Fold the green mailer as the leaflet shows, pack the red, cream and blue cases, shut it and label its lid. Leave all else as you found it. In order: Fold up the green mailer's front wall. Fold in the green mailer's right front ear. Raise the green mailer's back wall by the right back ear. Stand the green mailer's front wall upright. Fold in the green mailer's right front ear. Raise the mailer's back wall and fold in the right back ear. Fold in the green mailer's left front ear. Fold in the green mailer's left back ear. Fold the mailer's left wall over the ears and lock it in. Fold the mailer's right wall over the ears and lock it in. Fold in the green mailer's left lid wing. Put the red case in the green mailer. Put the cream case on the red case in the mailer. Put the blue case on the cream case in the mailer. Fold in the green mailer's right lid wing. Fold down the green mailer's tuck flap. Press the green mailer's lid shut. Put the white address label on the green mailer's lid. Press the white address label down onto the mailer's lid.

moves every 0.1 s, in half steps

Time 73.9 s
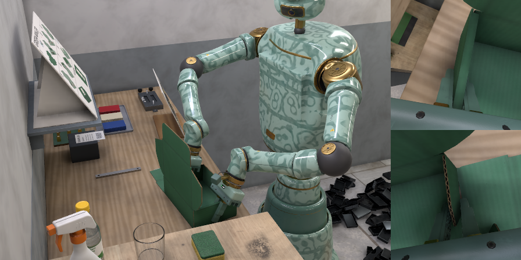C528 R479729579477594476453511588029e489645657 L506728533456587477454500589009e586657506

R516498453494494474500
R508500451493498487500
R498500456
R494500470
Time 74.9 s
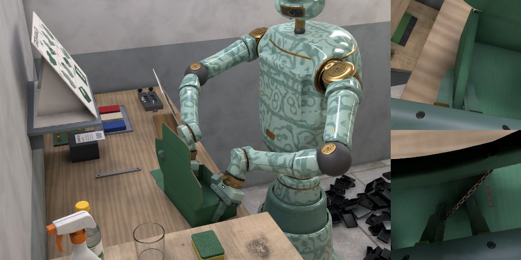C528 R480729569486595472453518586032e494649650 L506728533456587477454500589009e586657506

hold
R500498500
hold
hold
R511470509
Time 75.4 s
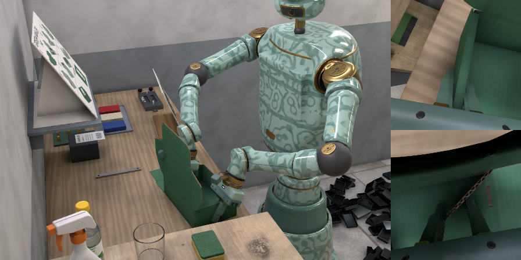C528 R479729569486595473453518586032e494648650 L506728533456587477454500589009e586657506

R520438522502498498500e474446524
R523420534510498495500
R524418542515500491484
R527430558517500487500
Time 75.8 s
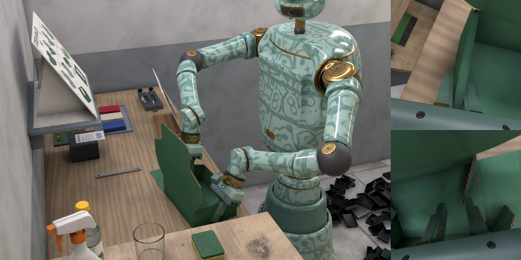C528 R484714575489597478453515587017e488636655 L506728533456587477454500589009e586657506

R530448576517498485483
R531472590515498485500
R532492596511498485500
R532510596509498485500
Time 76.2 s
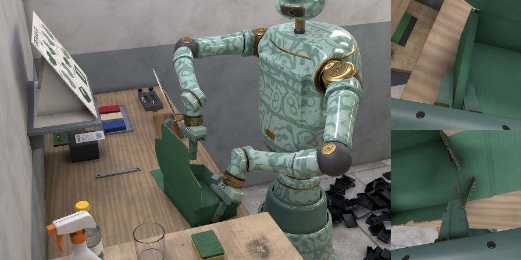C528 R491707593499599487454511588000e484629668 L506728533456587477454500589009e586657506

R529522586507500487500
R521548556505500492500
R508572527
R498582506
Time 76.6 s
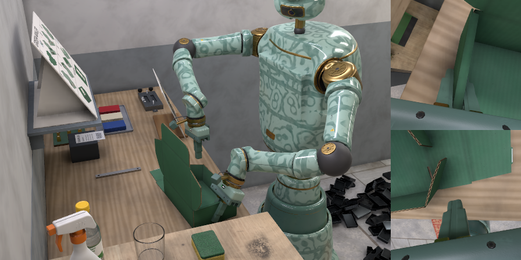C528 R495716606505599490454511588000e482634677 L506728533456587477454500589009e586657506

R492574495
R474550480
R463522465
R468506450
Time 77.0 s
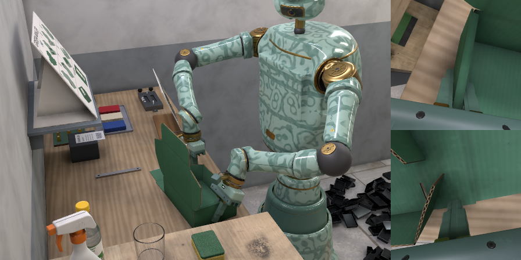C528 R491727603505599491454511588000e484642672 L506728533456587477454500589009e586657506

R483502439
R501498434
R517498438
R526498452
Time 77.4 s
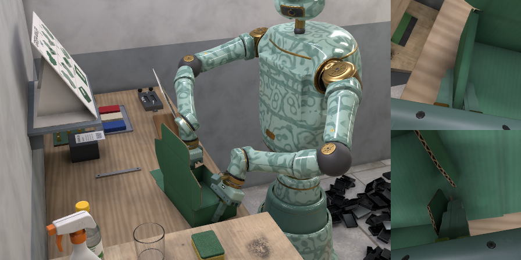C528 R489728589505599491454511588000e488645660 L506728533456587477454500589009e586657506

R529500465
R518500480
hold
hold
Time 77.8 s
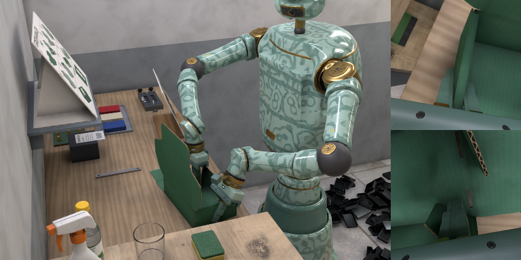C528 R493728584505599491454511588000e490645655 L506728533456587477454500589009e586657506

R500498502500500498500
hold
R500500500
R502500500
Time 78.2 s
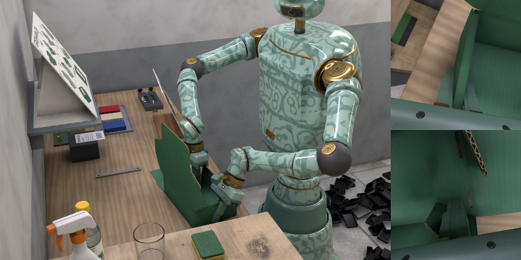C528 R493728584506599491454511588000e490645656 L506728533456587477454500589009e586657506

R510500497
R516500495
R512500495
R502500500498500502500
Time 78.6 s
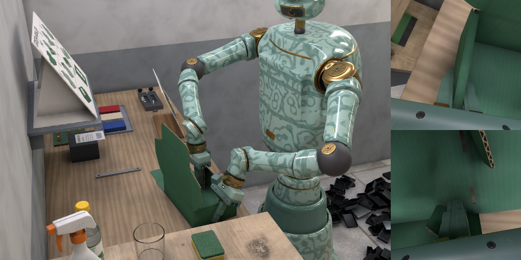C528 R495728583506599491454511588000e490645655 L506728533456587477454500589009e586657506

R478498522494500504500e486488527
R455496544491500509500 L500508502500500500500
R446496557489502511500
R446496557489502511500
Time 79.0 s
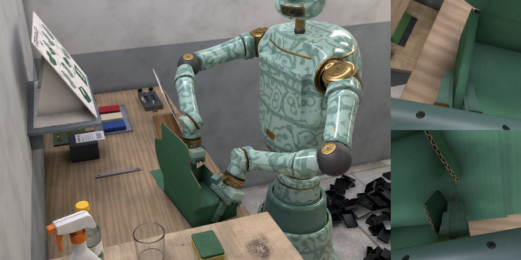C528 R488727591500599484454514588000e486643665 L506728533456587477454500589009e586657506

R444498549489500513500
R441500537487500517500
R438500507488502519500
R442500477490502519500
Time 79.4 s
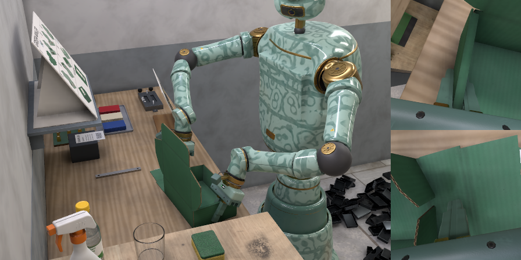C528 R475727598488596475453516587000e483643676 L506728534456587477454500589009e586657506

R466500453493502515500
R495502442495502510500
R519502440
R531500443
